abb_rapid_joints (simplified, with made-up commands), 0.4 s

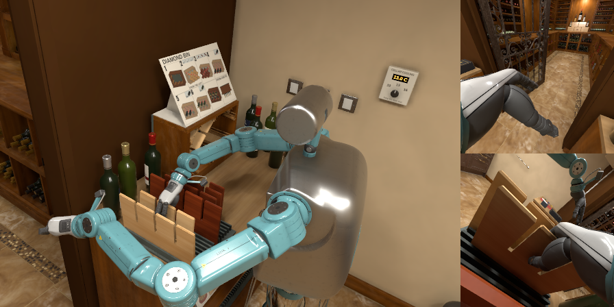R joints 75 17 -85 80 92 -39 -27, 494 80 143, 4 22 -97, 17 96 22, 5, tips 15 37 124, 21 56 126, 4 57 125. L joints 67 56 -57 81 55 -45 77, 669 360 254, 41 -52 -75, -80 -60 -3, 96, tips 16 9 124, 21 -100 126, 4 -103 126. Torso joints 359. Base. Camera -20 944 1053, 27 -81 -52, -92 -37 10
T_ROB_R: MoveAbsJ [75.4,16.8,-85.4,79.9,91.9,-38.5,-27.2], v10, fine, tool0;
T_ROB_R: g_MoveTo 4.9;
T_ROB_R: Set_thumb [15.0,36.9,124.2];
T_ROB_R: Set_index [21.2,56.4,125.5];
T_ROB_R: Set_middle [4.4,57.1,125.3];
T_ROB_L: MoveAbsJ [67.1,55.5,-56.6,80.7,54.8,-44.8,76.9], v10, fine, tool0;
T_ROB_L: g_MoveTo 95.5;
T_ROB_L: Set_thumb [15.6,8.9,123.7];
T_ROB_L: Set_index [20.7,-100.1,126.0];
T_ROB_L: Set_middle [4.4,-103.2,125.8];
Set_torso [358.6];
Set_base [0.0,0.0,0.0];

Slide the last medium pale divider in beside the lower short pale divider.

T_ROB_R: MoveAbsJ [76.6,17.2,-85.0,81.1,91.8,-39.4,-25.7], v20, fine, tool0;
T_ROB_R: g_MoveTo 0.0;
T_ROB_R: Set_thumb [17.0,56.2,116.7];
T_ROB_R: Set_index [20.1,42.4,119.8];
T_ROB_R: Set_middle [4.4,50.1,122.3];
T_ROB_L: MoveAbsJ [67.1,55.6,-56.6,80.9,54.7,-44.8,77.0], v10, fine, tool0;
T_ROB_L: g_MoveTo 96.0;
T_ROB_L: Set_thumb [15.4,9.7,124.3];
T_ROB_L: Set_index [20.8,-101.8,125.4];
T_ROB_L: Set_middle [4.5,-103.0,125.8];
Set_base [0.0,-0.1,0.0];
